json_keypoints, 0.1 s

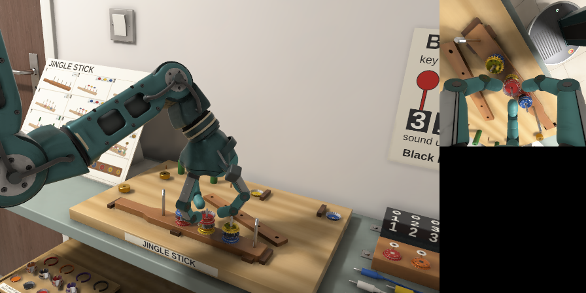R 387 -147 71, 0 0 -100, -44 90 0, 37, tips 0 -28 136, 22 13 136, -23 13 136. Base. Camera -133 -460 414, 82 46 -33, 50 -86 5
{"arm": {"points": [387.4, -147.2, 190.7, 399.7, -172.3, 70.6, 374.8, -121.5, 70.8], "thumb": [0.0, -27.6, 136.2], "index": [22.3, 12.9, 136.1], "middle": [-23.0, 13.3, 136.3]}, "base": [0.0, 0.0, 0.000]}

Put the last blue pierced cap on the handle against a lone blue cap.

{"arm": {"points": [387.4, -147.2, 190.6, 400.6, -174.3, 70.5, 373.8, -119.5, 70.7], "thumb": [0.0, -28.1, 136.2], "index": [25.1, 14.3, 136.1], "middle": [-24.0, 14.2, 136.3]}}
